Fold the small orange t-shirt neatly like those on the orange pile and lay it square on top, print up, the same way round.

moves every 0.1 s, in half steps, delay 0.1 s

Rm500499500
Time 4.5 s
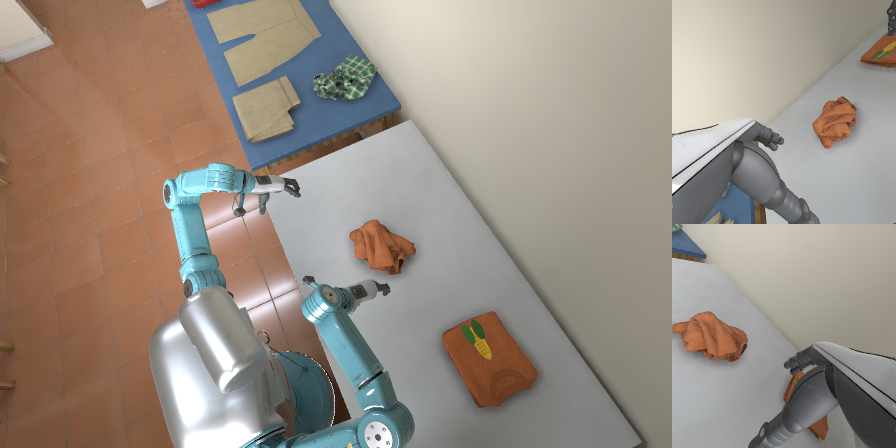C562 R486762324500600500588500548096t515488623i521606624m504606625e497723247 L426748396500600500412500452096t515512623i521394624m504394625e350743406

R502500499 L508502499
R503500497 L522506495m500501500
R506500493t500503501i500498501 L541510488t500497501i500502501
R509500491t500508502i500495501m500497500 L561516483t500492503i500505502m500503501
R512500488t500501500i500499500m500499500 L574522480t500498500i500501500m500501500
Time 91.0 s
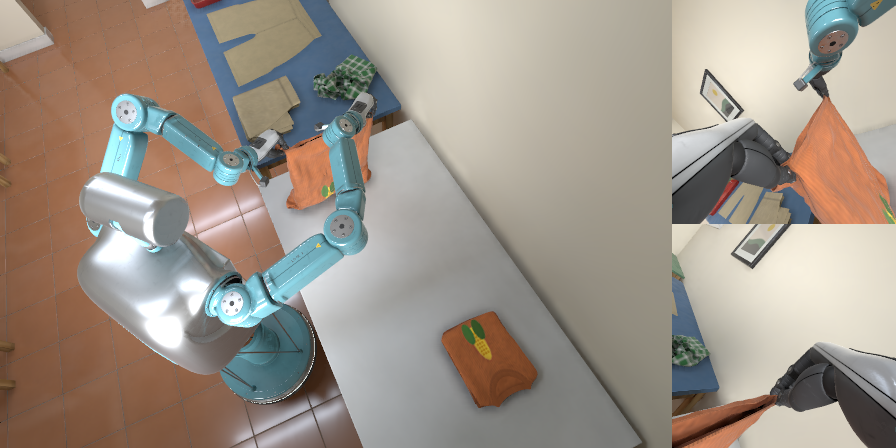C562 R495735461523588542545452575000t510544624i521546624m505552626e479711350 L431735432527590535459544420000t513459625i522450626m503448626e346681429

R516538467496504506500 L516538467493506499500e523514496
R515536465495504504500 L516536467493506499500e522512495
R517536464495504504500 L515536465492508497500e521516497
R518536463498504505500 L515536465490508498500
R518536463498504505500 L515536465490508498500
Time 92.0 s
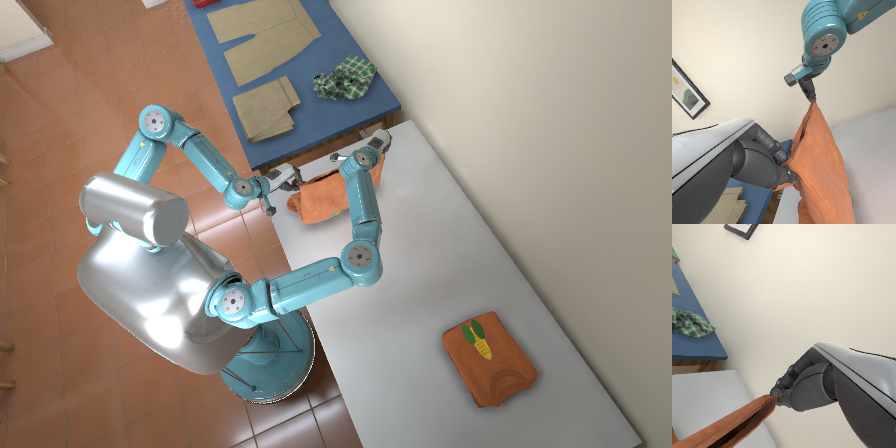C562 R504755442516592536555461574000t510544624i521546624m505553627e488719333 L440755412534592516449533421000t513459625i522450626m503448626e358692429

R519532460499504507500 L517532464489510496500e516560515
R519532460499504507500e507506481 L518532461491510495500e515562513
R519534460499504507500e507510466 L518532461491512495500e515562509
R519530460500504509500 L518532461489512496500e510562508
R519530460500506509500 L516530462489512496500e511564504
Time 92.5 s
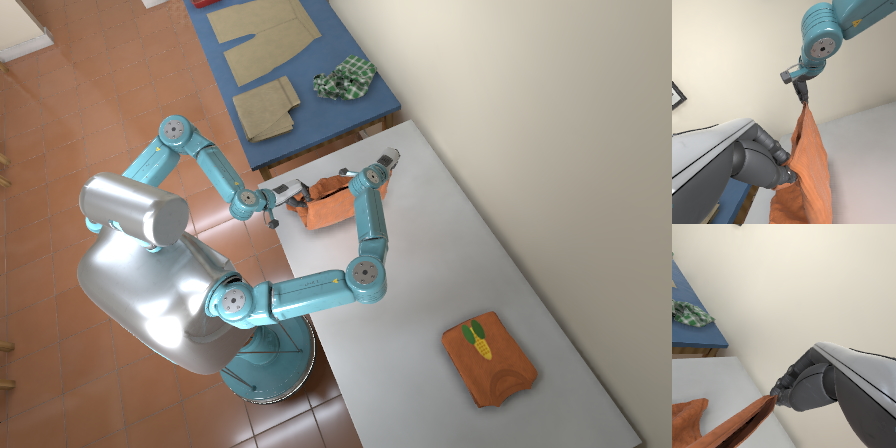C562 R510764430511593535560466572000t510544624i521546624m505553627e490723322 L445764401539592503441527424000t512459625i522450626m503448626e363711432

R518526463499506507500 L516528467491510495500e508562503
R516524467499504507500 L515524469491510495500e508556499
R511518475 L512518477494508496500e505546498
R508512483501502502500 L506512484497506497500e502534499
R503506492501502502500 L503506492
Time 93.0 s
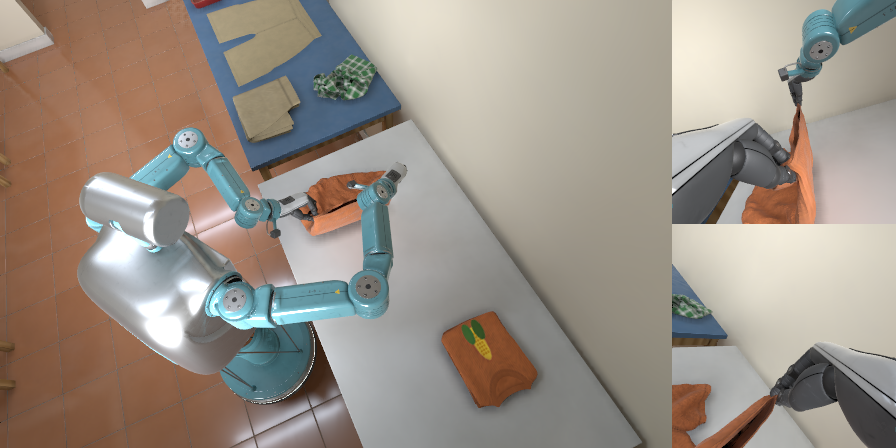C562 R513769423507594534564469570000t510544624i521546624m505553627e491725316 L449770394541591495436525427000t512459625i522450626m503448626e364723433

hold
hold
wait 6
L498500501
R500500504 L497500503 B500500499
R495500509 L495500504500498500500 B500499497
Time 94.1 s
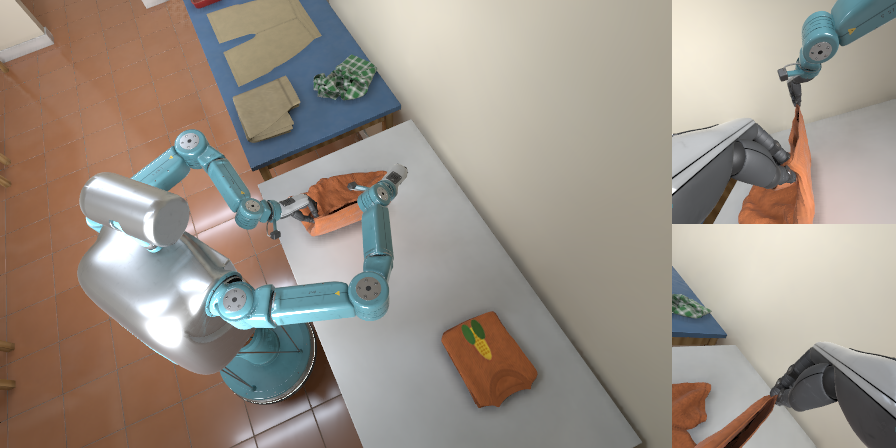C562 R513770422507594534565470570000t510544624i521546624m505553627e491725315 L449770393541591494436524427000t512459625i522450626m503448626e364725433

R492500512500498500500 L494500507 B500499495
R491500515 L495500509500498500500 B500499493
R488500521500496500500 L492500512500496500500 B499499492
R485500524500496500500 L489500514500496500500 B499499491
R484500527500496500500 L486500517500496500500 B499499489
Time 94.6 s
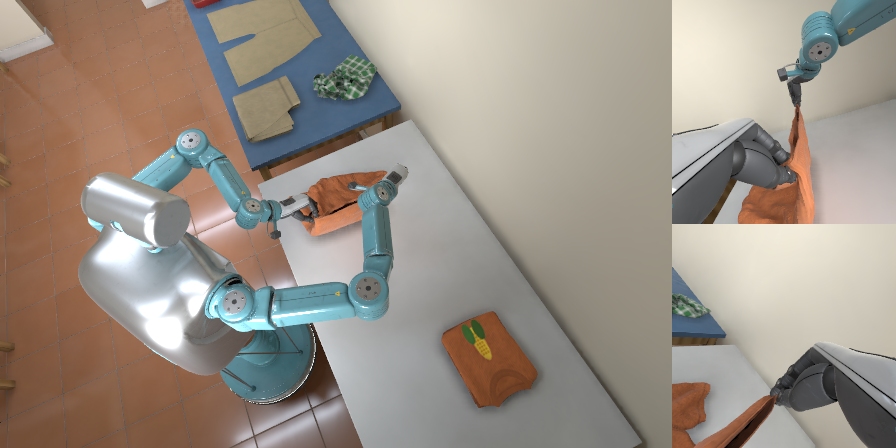C562 R513770422507594534565470570000t510544624i521546624m505553627e491725315 L449770393541591494436524427000t512459625i522450626m503448626e365725433

R482500532500494500500 L485500520500494500500 B500499487
R479500536500494500500 L486500522500494500500 B500499486
R478500539500494500500 L484500523500494500500 B499498484
R474500540500494500500 L480500524500492500500 B499498483
R473500543500492500500 L481498526500492500500 B499498482
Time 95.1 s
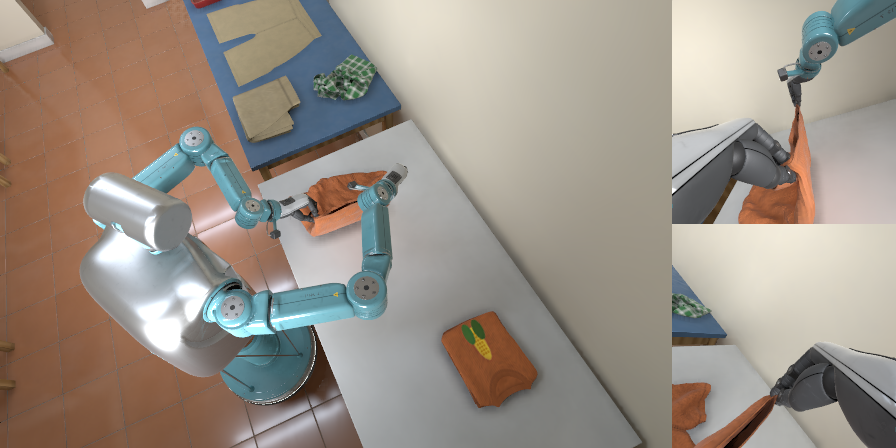C562 R513770422507594534565470570000t510544624i521546624m505553627e489725316 L449770393542591494436524427000t512459625i522450626m503448626e367726435

R471502548500492500500 L480500529500492500500e481492515 B499498481
R470500551500492500500 L477500532500492500500 B499498480
R468500550500492500500 L476500530500492500500 B499498479
R467500552500492500500 L475500533500490500500 B499497479
R466500555500490500500 L475500533501490502500 B499497478
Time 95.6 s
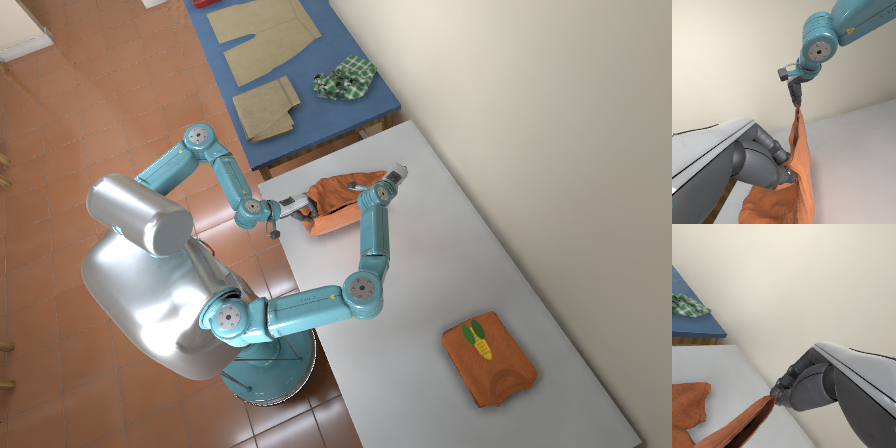C562 R513770422507594534565470570000t510544624i521546624m505553627e487725316 L448770393542591494436525427000t512459625i522450626m503448626e371725438

R467500557500490500500 L475500533501490502500 B499497477
R465500558502490499500 L474500534500490500500e476494520 B499498477
R465500558502492499500 L474500536500490500500 B499498477
R465500558500492500500 L474500536500490500500 B499497476
R465500558500490500500 L474498536500490500500 B499497476
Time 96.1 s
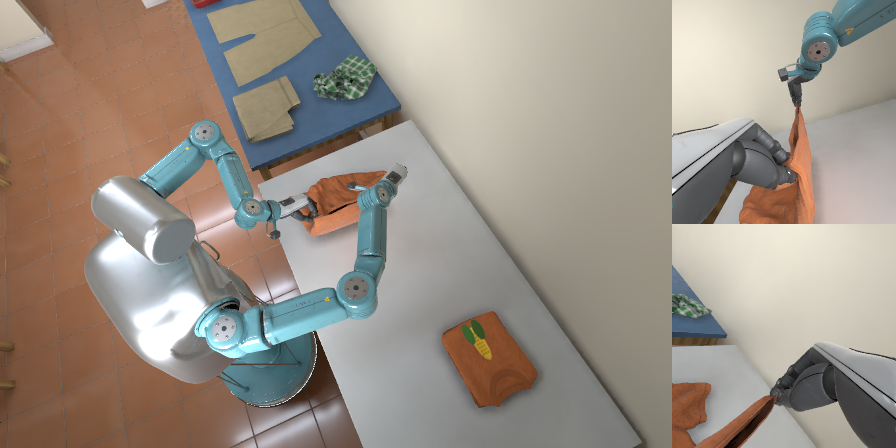C562 R513770422507594534565469570000t510544624i521546624m505553627e483726316 L448770393541591494436524427000t512459625i522450626m503448626e375725440

R465500558500490500500 L474500536500490500500 B499497476
R463500559500490500500 L474500536500490500500e474496521 B499498477
R465498558500490500500 L474500534500490500500e477496517 B499498477
R467498557500490500500 L474500534500490500500e475496518 B499498477
R468498554502492499500 L475500533500490500500 B499497478
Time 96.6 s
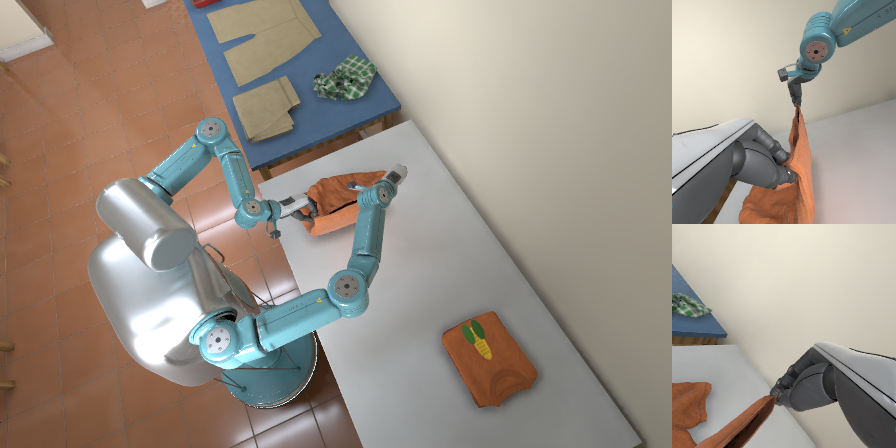C562 R513770422507594534565470570000t510544624i521546624m505553627e478726318 L449770393542591494436524427000t512459625i522450626m503448626e379725442

R469500552502492499500 L477500532500492500500 B499497479
R470502549500492500500 L478500530501492502500 B499498480
R471500548500492500500 L478500530501492502500 B499498480
R471500548500492500500 L480500529500492500500 B499498481
R473500543500494500500 L481500526500492500500 B499498483
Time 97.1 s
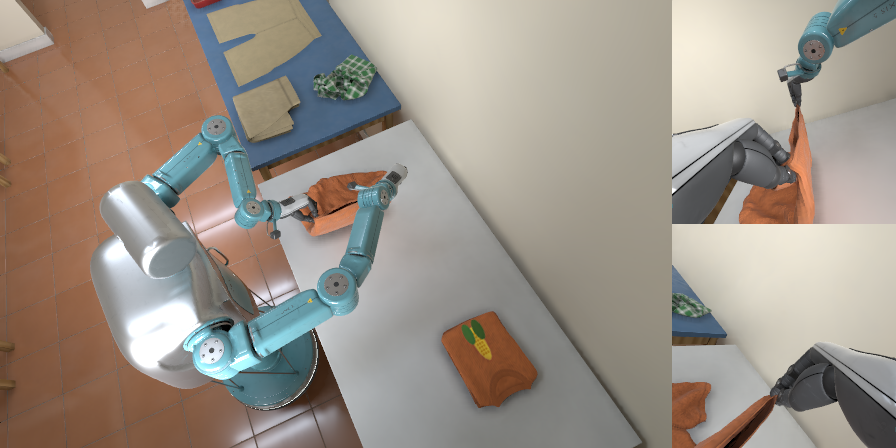C562 R513770422507594534565470570000t510544624i521546624m505553627e472727319 L449770393541591494436524427000t512459625i522450626m503448626e383725444

R476500539500494500500 L482500523500492500500e482494515 B499498484
R479500536500494500500 L483500521500494500500 B499498485
R480500533500494500500 L485500520500494500500 B500499487
R483500530 L487500519 B500499488
R485500529500496500500 L488500517500496500500 B499499489
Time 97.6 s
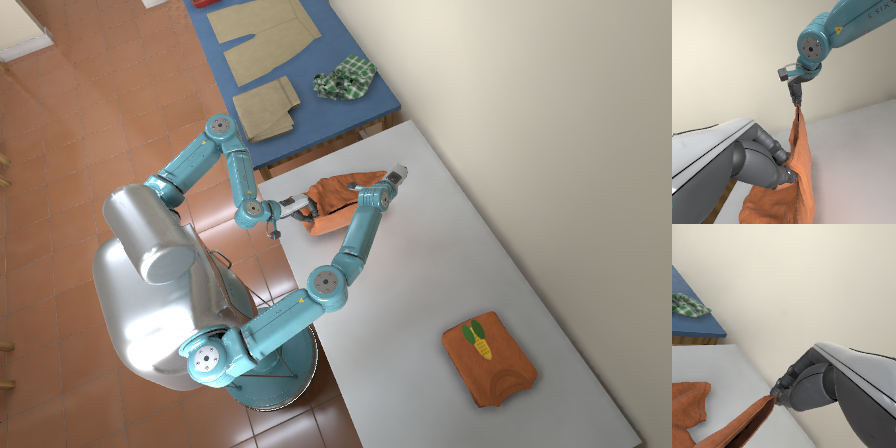C562 R513770422507594534565470570000t510544624i521546624m505553627e466728322 L449770393541591494436524427000t512459625i522450626m503448626e386724445

R488500521 L491500513500496500500 B499499491
R490498516500498500500 L492498510500496500500 B500499493
R491500515500498500500 L495500509 B500499495
R496502511 L496500506 B500499496
R496500506 L496500502
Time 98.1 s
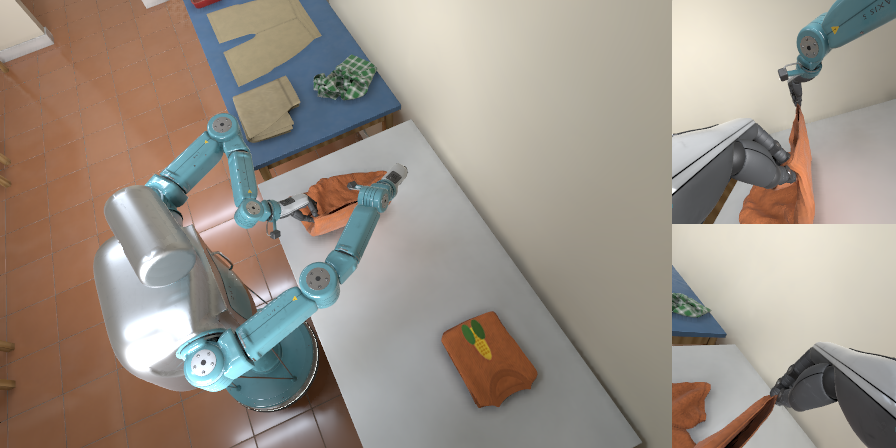C562 R513770422507594534565470570000t510544624i521546624m505553627e461729324 L449770393541591494436524427000t512459625i522450626m503448626e387725445

hold
hold
hold
hold
hold
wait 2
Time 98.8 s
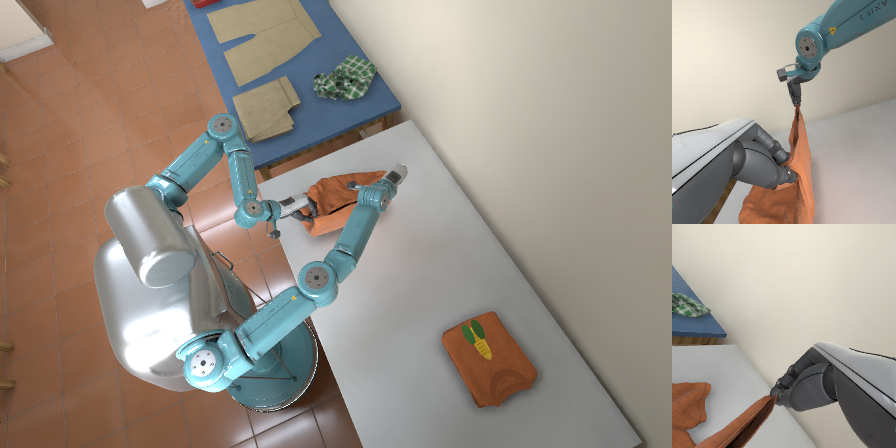C562 R513770422507594534565470570000t510544624i521546624m505553627e460729325 L449770393541591494436524427000t512459625i522450626m503448626e387725446

R502504495 L503504497
R505510491 L505510491
R509518485498500501500 L506518484498500501500
R511524480497500503500 L508524479
R511530475 L513528475499502503500
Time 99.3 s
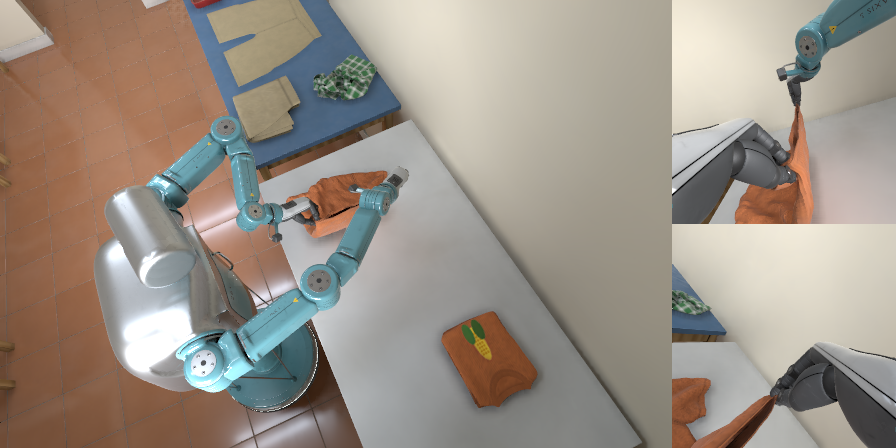C562 R514773420507594533565471570000t510544624i521546624m505553627e462730323 L450773391541591493436523427000t512459625i522450626m503448626e389726444

R513534470497502503500 L514532472499502503500
R515534469 L513534470
R515532471 L513534470498502501500e524518476
R515534471497500503500 L514534472496502502500e522516477
R515534469 L515532471
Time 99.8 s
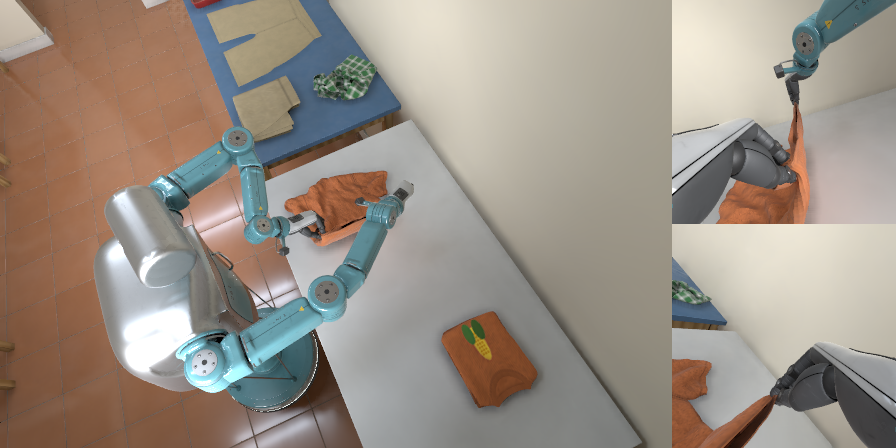C562 R518781412505595532566473570000t510544624i521546624m505553627e465733317 L453782383539592492434522428000t512459625i522450626m503448626e396732438

R515534469496502502500 L514534472497500503500
R513532470496502502500 L513532470
R513530475 L512528473498502501500
R512526477499500503500 L510526478498502501500
R510520482 L508520483
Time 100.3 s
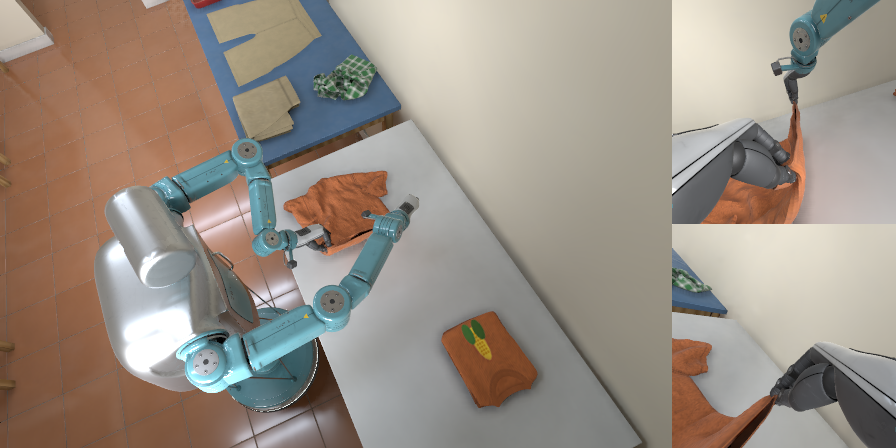C562 R521790405503596529567476570000t510545624i521546624m505553627e467738312 L457790376538592489433519428000t512459625i522450626m503448626e401738431

R508514488498502501500 L506514489
L504506494
R499502498498500501500
hold
hold
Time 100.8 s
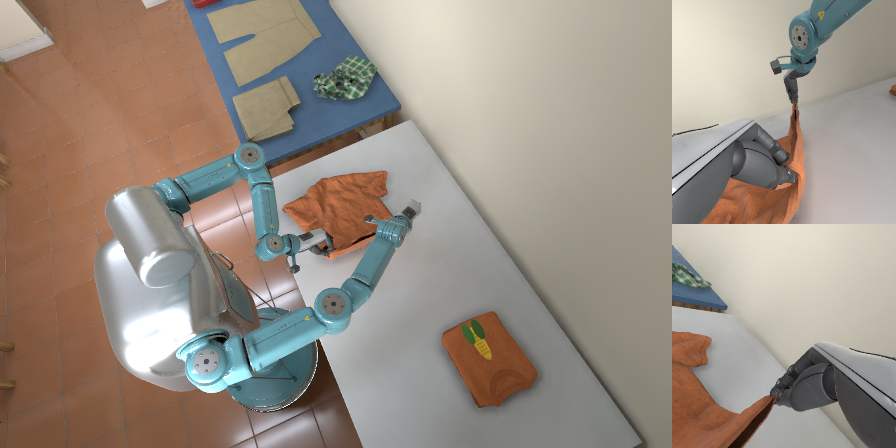C562 R522793402502596528568478570000t510545624i521546624m505553627e468739311 L458793374537592489433518428000t512459625i522450626m503448626e402740429

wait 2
R501498502
Re506502495 L500498500e503498503
R500498500e513506490 Le506502504
Re516510486 Le509510505
Re518510485 L500498500e509514505
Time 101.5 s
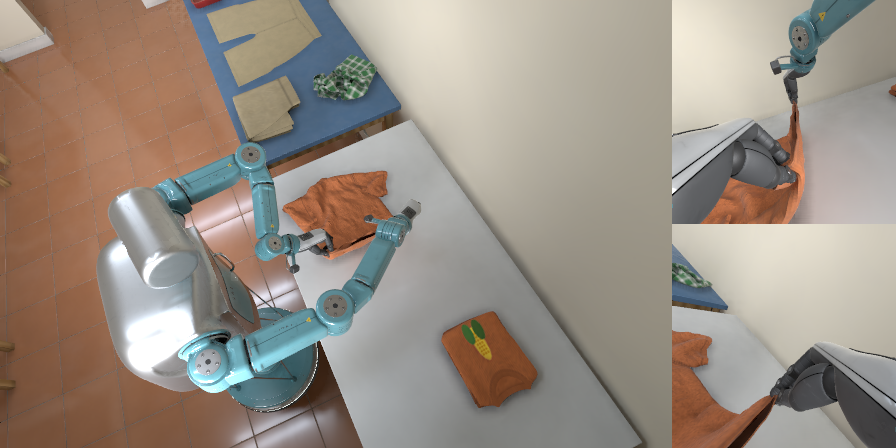C562 R522792402502596528567478570000t510545624i521546624m505553627e469740310 L458792373537592489433518428000t512459625i522450626m503448626e403741429

R500498500e519512485 Le510518507
Re522514486 Le511520506
Re522516486 L500498500e514522507
R500498500e522518486 Le516524506
Re522518486 Le516524506
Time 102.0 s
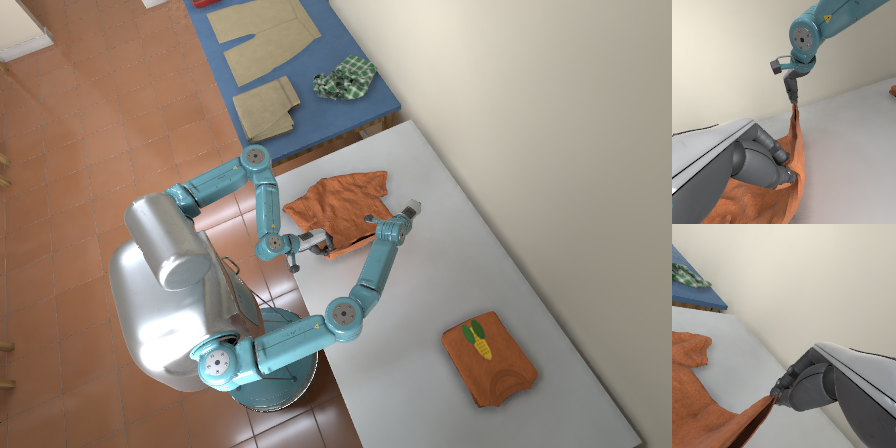C562 R522792402503596528568478570000t510545624i521546624m505553627e474743306 L458792374537592489433518428000t512459625i522450626m503448626e406746431

Re521518488 Le518526505
Re521520488 Le517526503
Re519520489 Le519526502
Re518520492 Le519524502
R500500500e516520493 L500500500e516522502
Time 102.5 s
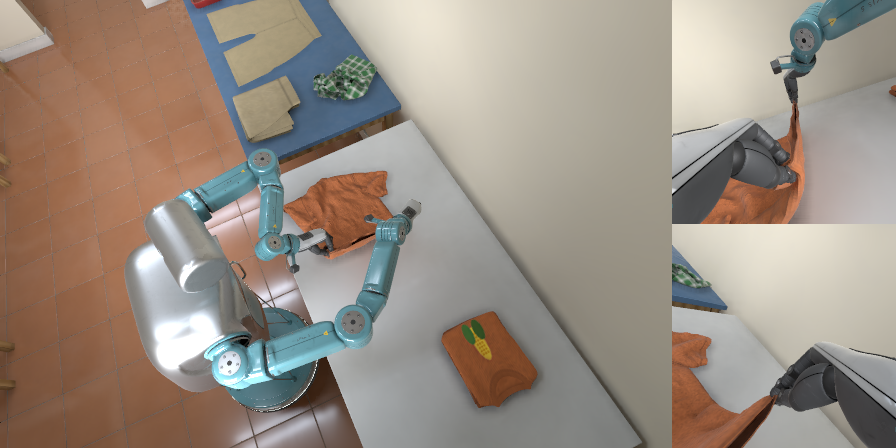C562 R522792402503596528568478570000t510545624i521546624m505553627e481750303 L458792373537592489433518428000t512459625i522450626m503448626e411754432

R500500500e515518493 Le514520502
R500500500e512514497 L500502500e513518501
R500502500e510512498 Le511516500
R500502500e508510499 Le509512500
Re506508499
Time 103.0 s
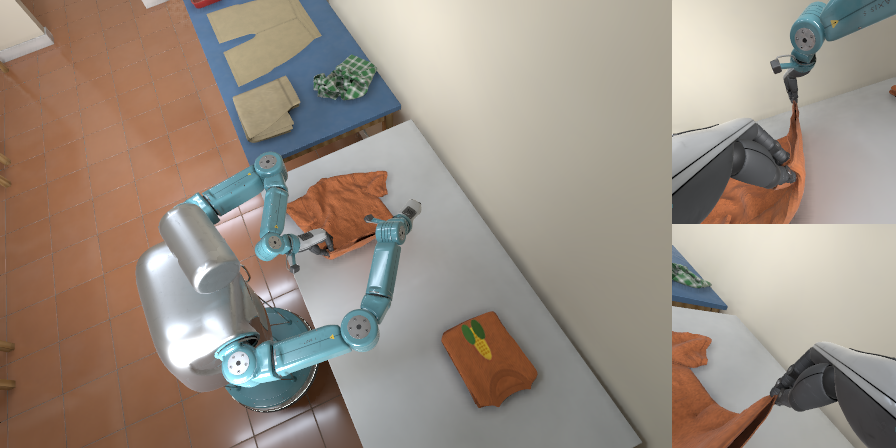C562 R522792402503596528568478570000t510545624i521546624m505553627e483753302 L458792374537592489433518428000t512459625i522450626m503448626e414758432

hold
hold
hold
hold
L500502500
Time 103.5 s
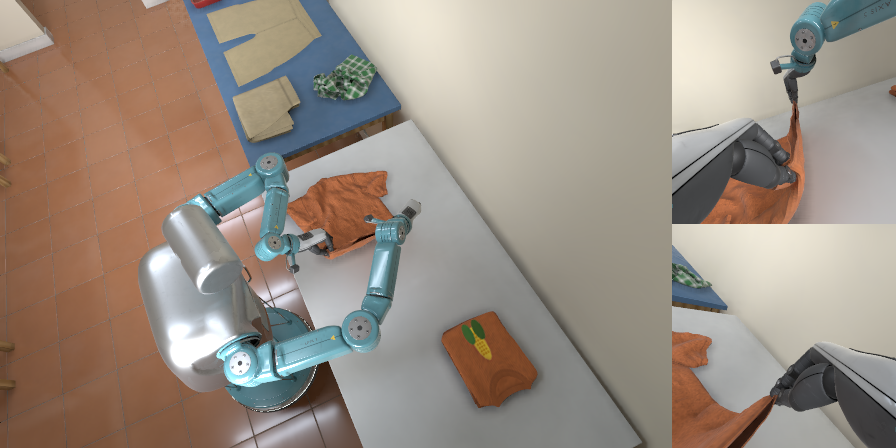C562 R522792402502596528568478570000t510545624i521546624m505553627e484754301 L458792373537592489433518428000t512459625i522450626m503448626e415759432

hold
hold
R503506497 L502506495498500501500e501494497
R506510493498500501500 L505510491499500503500e504488494
R507516486 L507516486499500503500e508482490
R510522482496500502500 L507522481499500503500e511480486
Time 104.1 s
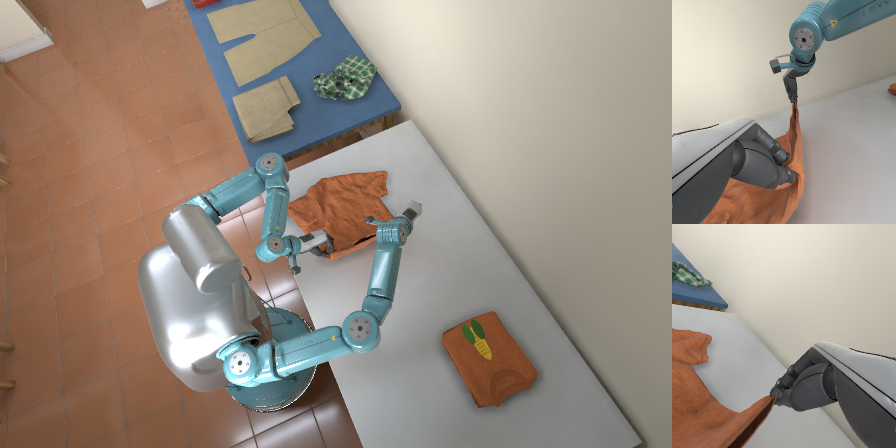C562 R523794401502596527568478571000t510545624i521546624m505553627e484754301 L458794372536592489433517428000t512459625i522450626m503448626e416758432

R512526477 L510526478498500505500e513480481
R513528475496500502500 L513526475e515478476
R513532475495498502500 L512530473497500503500e515482471
R513530476495498502500 L513530475498498505500e515496471
R513530475496500502500 L513530475
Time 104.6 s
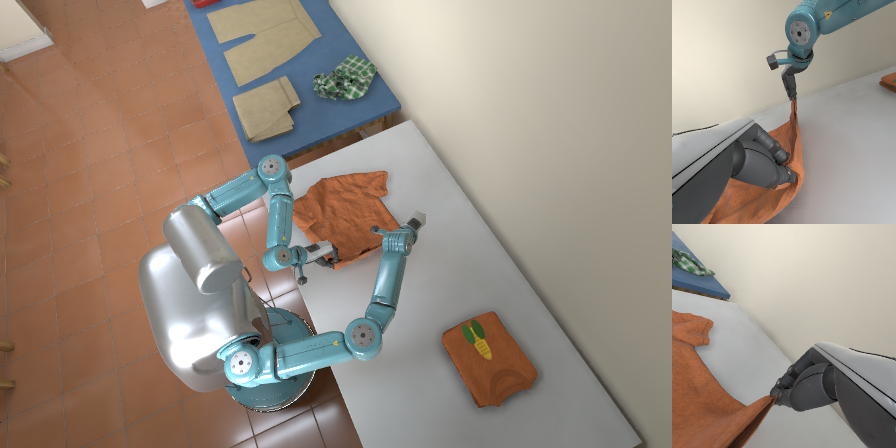C562 R526801395500597524567482572000t510545624i521546624m505553627e485757297 L461801366533593487433514427000t512459625i522450626m503448626e419753426

R513532475496500502500 L512530473500500504500
R513532475495500502500 L512530473500500504500
R513530475494500501500 L513530475
R513530475494500501500 L513530475499498503500
R513532475 L513532475498498505500e510532474
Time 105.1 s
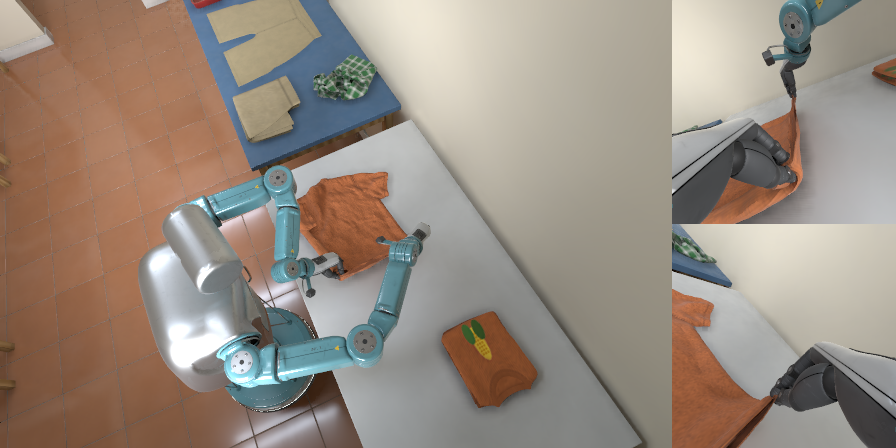C562 R529809388499598519567486573000t510545624i521546624m505553627e486760294 L464809359530595488433511427000t512459625i522450626m503448626e423757418

R513532475496500500500 L513532475e508544474
R513532475496500500500 L512532473499498503500e505552473
R512530477496500500500 L510530474501498502500e502552471
R512530477496500500500 L511530475502498504500e500550471
R510528478496500500500 L512528477502498504500e499546474
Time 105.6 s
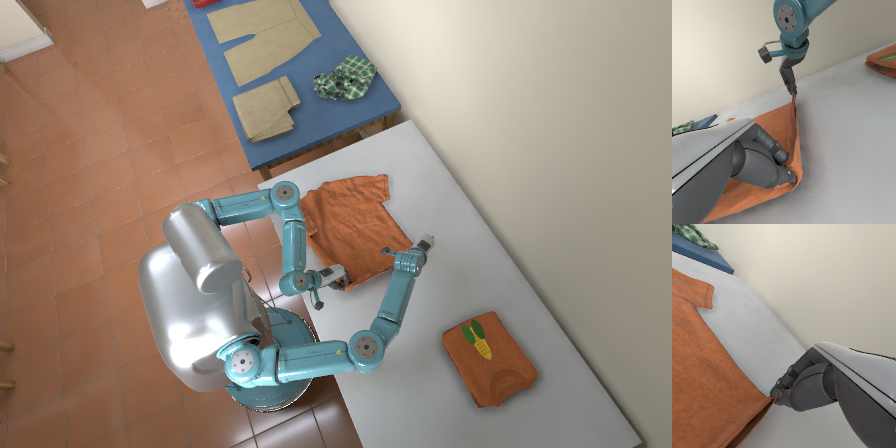C562 R532818381499599516567489574000t510545624i521546624m505553627e486764291 L467818352527596488434509425000t512459625i522450626m503448626e425768411

R509526481496500500500 L510526482e500534476
R507520486 L506518484500498500500e500524480
R504514489497500499500 L504512489e498518486
L502506495e499512492
hold
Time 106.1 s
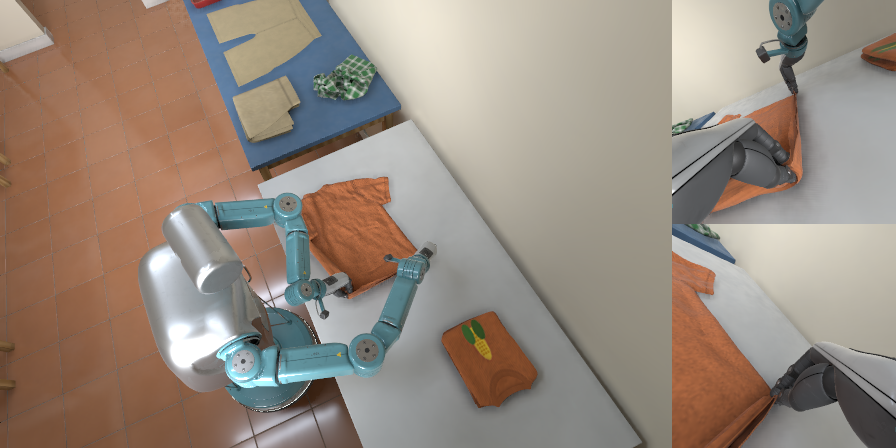C562 R534823377499599513567491574000t510545624i521546624m505553627e486766289 L469823348525596489435508424000t512458625i522450626m503448626e425777405

L500502500
hold
hold
L500498500501504502500
L502496499501508502500
L502494499501516502500
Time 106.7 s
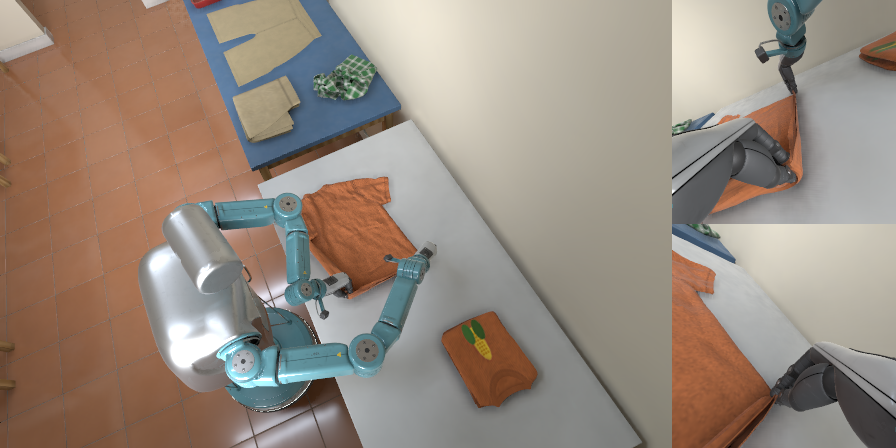C562 R534823377499599513567491574000t510545624i521546624m505553627e486766289 L469823348525596489434508426000t512458625i522450626m503448626e425777405

L502492499501520502500
L504490500501526502500e494496525
L504490500503530501500e489506529
L504490500503530501500
L506490499501530502500
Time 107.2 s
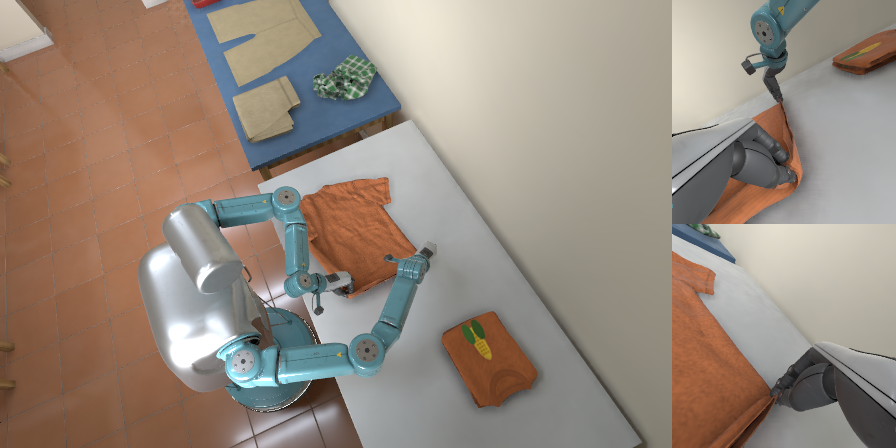C562 R534823377499599513567491574000t510545624i521546624m505553627e486766289 L470821348520597486419508442000t512458625i522450626m503448626e424776410

L507492501501530502500
L507494501503530501500
L507494501503530501500
L507496501503530501500
L506498499503530501500
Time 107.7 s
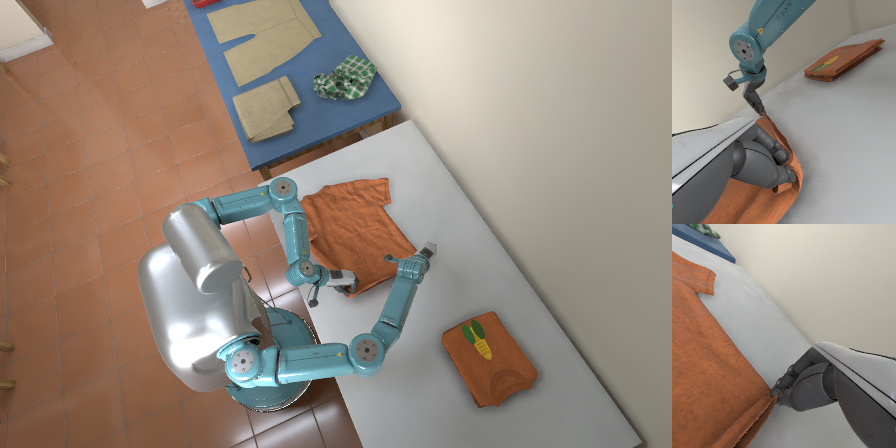C562 R534823377499599513567491574000t510545624i521546624m505553627e486766289 L472819348515597483406508467000t512458625i522450626m503448626e421773418

L507500501503530501500e491484524
L509500500502530499500
L510500502502530499500
L512500501503530501500
L512500501503530501500
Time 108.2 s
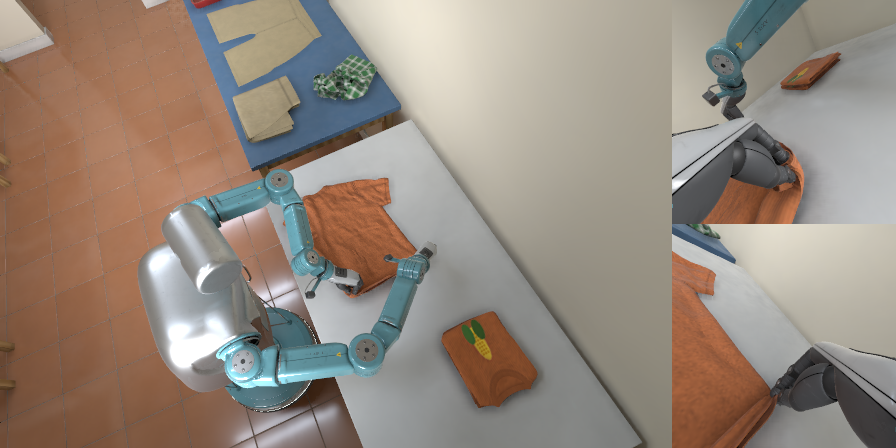C562 R534823377499599513567491574000t510545624i521546624m505553627e486766289 L474819348509598482401509494000t512458625i522450625m503448626e419770424

L512500501502530499500
L512500503504530498500
L512500503504530498500
L510500502504530498500e498480510
L510502502503530501500
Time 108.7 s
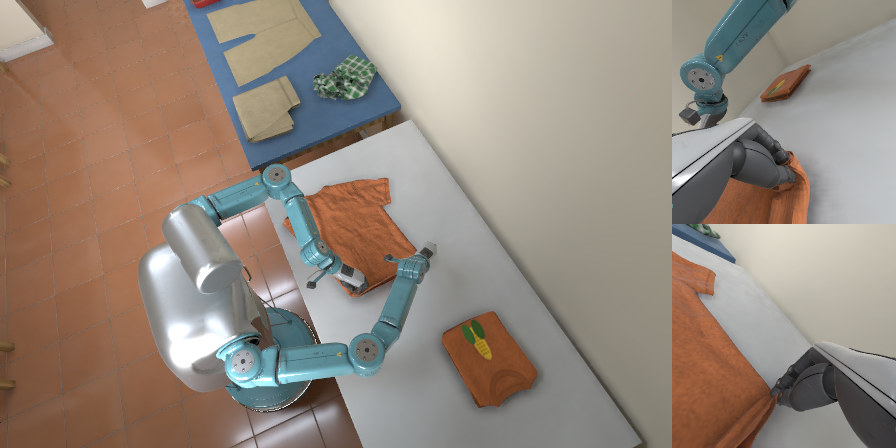C562 R534823377499599513567491574000t510545624i521546624m505553627e486766289 L477819348505598483403509522000t512458625i522451625m502447626e418768427

L510502502503530501500
L510504502502530499500
L508504503504530498500
L508504503504530498500
L510504502504532498500
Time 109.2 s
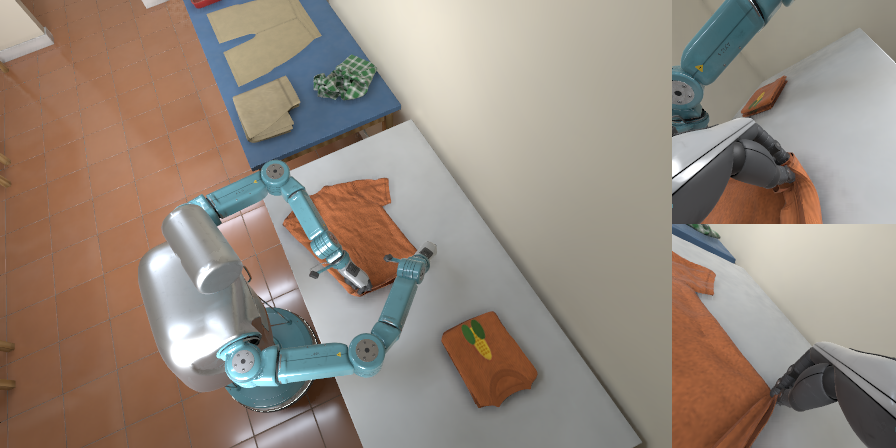C562 R534823377500599513567491574000t510545624i521546624m505553627e486766289 L479819349501599486413508548000t512458625i522451625m502447626e417764429

L510506502501532497500
L508506503501530497500
L506508504503526497500
L505506502503524497500
L505504502502518499500
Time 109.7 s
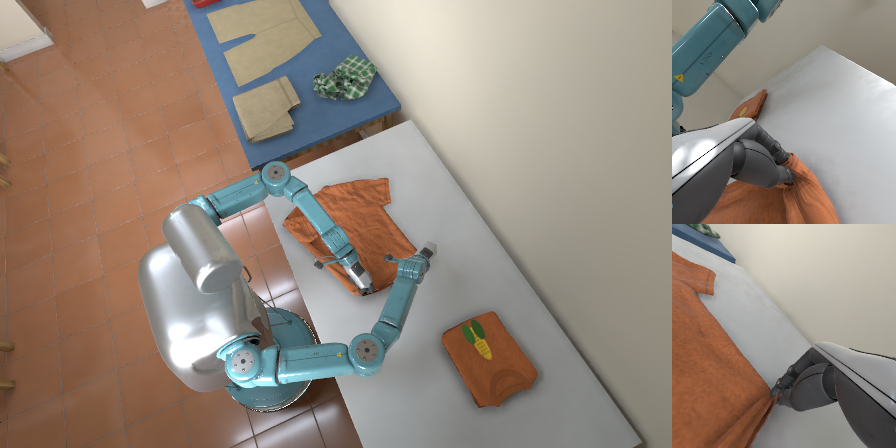C562 R534823377499599513567491574000t510545624i521546624m505553627e486766289 L481821350500599487429509569000t512458625i522451625m502447626e418764428

L503504501502512499500
L500502500500508500500
L500500500
L501500502500500500500
hold
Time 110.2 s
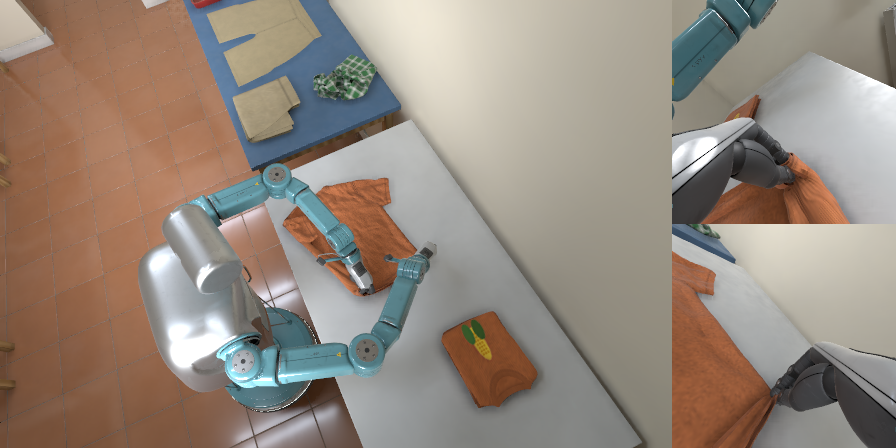C562 R534823377499599513567491574000t510545624i521546624m505553627e486766289 L482822350499599488435509575000t511458625i522451625m502447626e418766427

L500500500
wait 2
Lt508465482i497521489m502513493
Lt506484492i499504497m502502496
Lt504507499i499488500m502491499
Lt504516500i500482501m502486500
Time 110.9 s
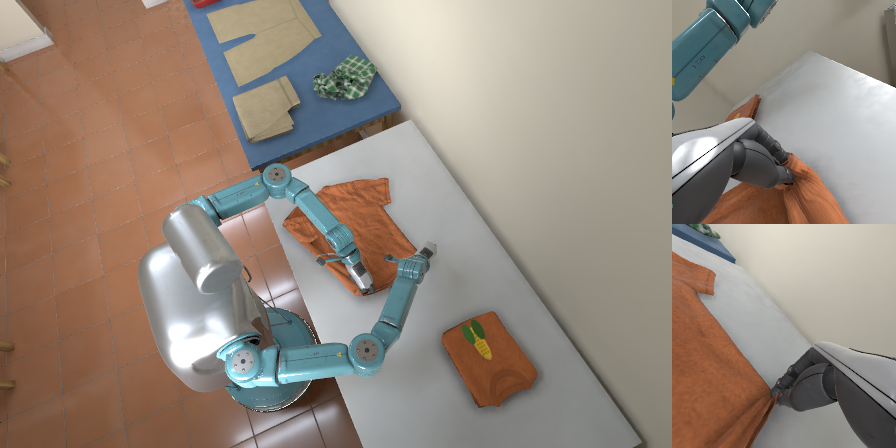C562 R534823377499599513567491574000t510545624i521546624m505553627e486766289 L482822350499599488434509575000t511457624i521451625m501446626e418766427

Lt505519501i499482500m502487500
Li500489500m501492501
Lt500505500i500497500m501498500
Lt499500500
hold
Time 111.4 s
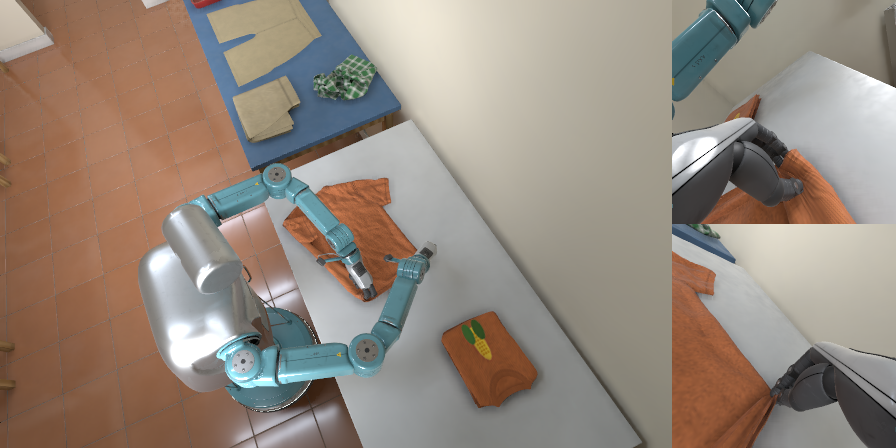C562 R534823377499599513567491574000t510545624i521546624m505553627e486766289 L482822350499599488434509575029t515475624i521431626m504432625e418766427

Lt500499500i500501500
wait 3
L500488500e503486501
L500474500t500502500i500498500m500498500
L501456502500498500500
L497444503500494500500t500503500i500497500m500498500
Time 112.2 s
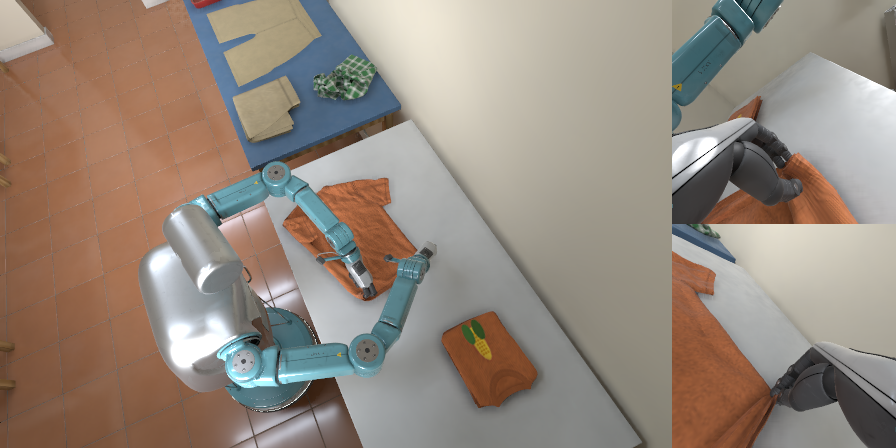C562 R534823377499599513567491574000t510545624i521546624m505553627e486766289 L482818350499599488434509575028t515475624i521432626m504431625e419764427

L493440510500490500500m500498500
L488440517500486500500t500502500i500498500m500498500
L478440530503480501500t500503500i500497500m500497500e476446530
L469442543503474501500e465438540
L459448554503468501500t500504500i500496500m500496500
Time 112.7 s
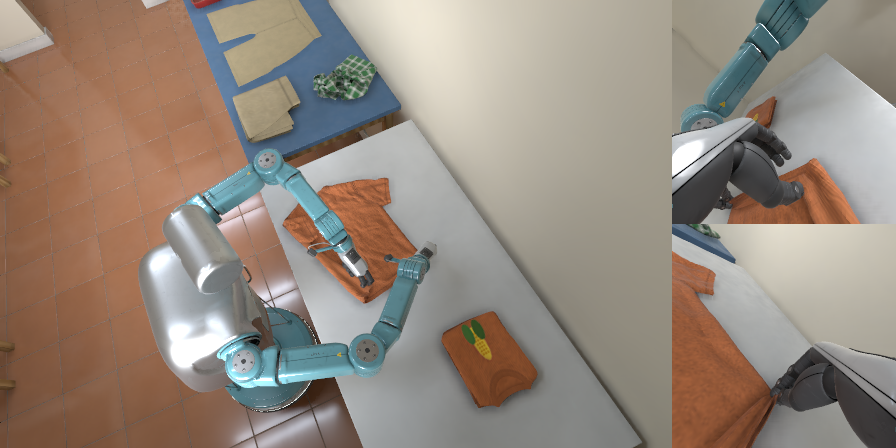C562 R534823377499599513567491574000t510545624i521546624m505553627e486766289 L478802355501599489425508566036t515478624i521428626m504428625e415753432

L454454563505464502500t500502500i500498500m500498500
L454462567505464502500t500504500i500496500m500496500
L454472567503464503500t501502500i500498500m500498500
L456482564503466503500t501503500i500497500m500497500
L460490562503470503500
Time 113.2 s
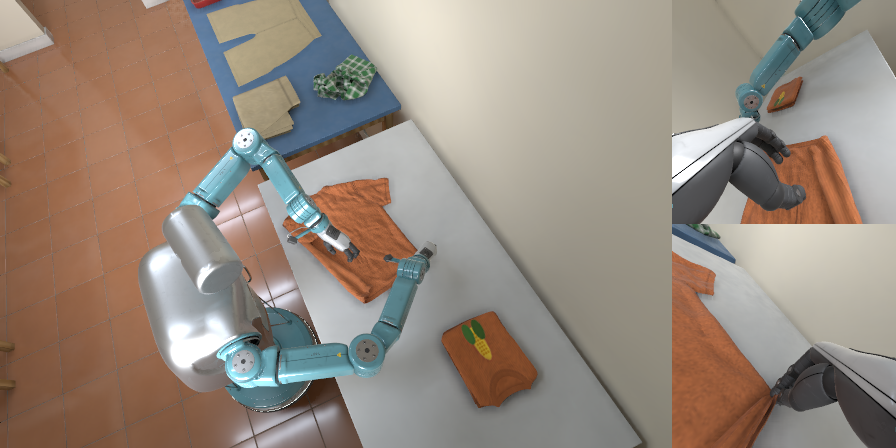C562 R534823377499599513567491574000t510545624i521546624m505553627e486766289 L466792372503600493408506538044t515482624i521423626m504423625e402741444

L462494561503472503500t500502500e451484529
L463494563503472503500t500502500i500499500m500499500e449484528
L464494565503472503500e450490525
L462496566503472503500i500499500m500499500e446494527
L461496568503472503500t500501500
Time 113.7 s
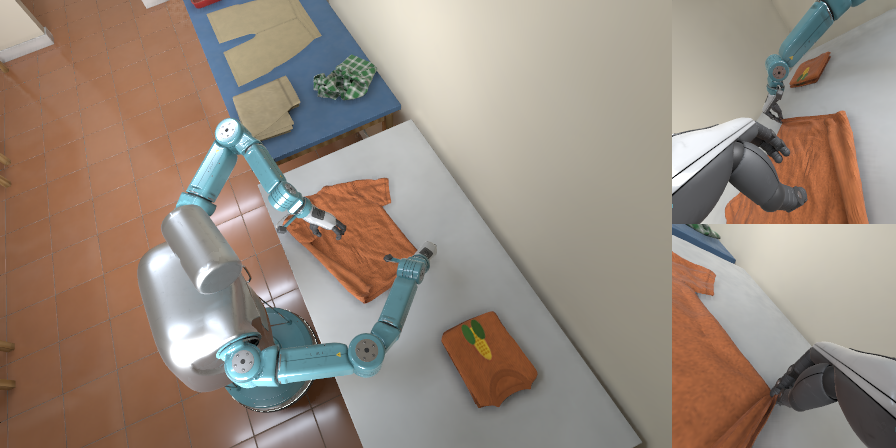C562 R534823377499599513567491574000t510545624i521546624m505553627e486766289 L456790389503600496401503513048t515485624i521422626m504421625e388738453

L461496568503472503500t500501500i500499500m500499500
L461496568503472503500
L461498568502474504500t500501500i500499500m500499500
L464498565502476504500
L469500558503480503500e450500510
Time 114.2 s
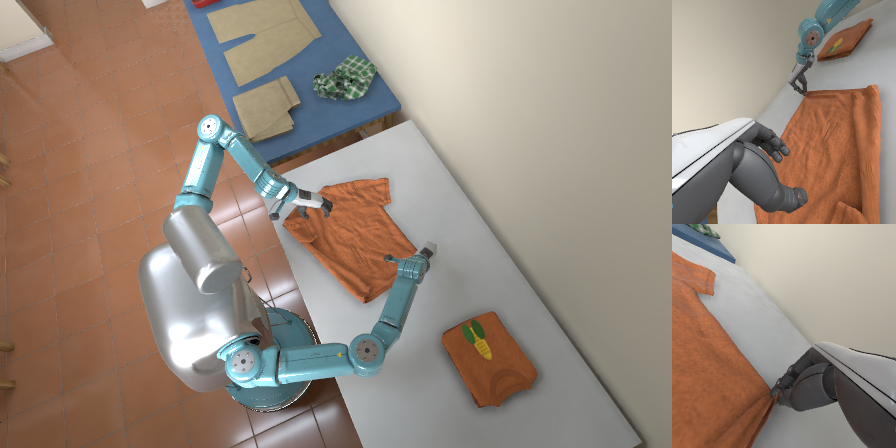C562 R534823377499599513567491574000t510545624i521546624m505553627e486766289 L445789408501600499401501487051t515486624i521421626m504420625e372739459

L476500544503484503500e462502508
L483500530501490502500e473502503
L491500515501494502500e485502505
hold
hold
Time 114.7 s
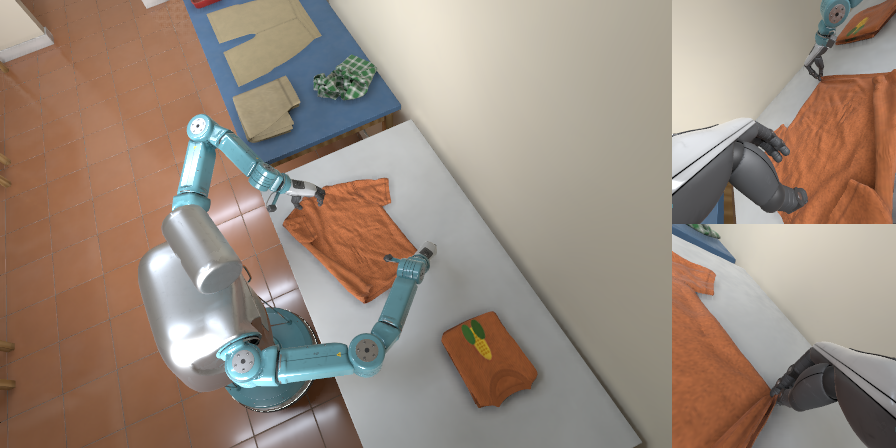C562 R534823377499599513567491574000t510545624i521546624m505553627e486766289 L440789417500600500403500477051t515486624i521420626m504420625e363740461

hold
hold
Rt509533482i497481489m500485491
Rt507515493i499496497m499498497
Rt506490500i500515502m500507498
Rt506478501i500521502m501514499
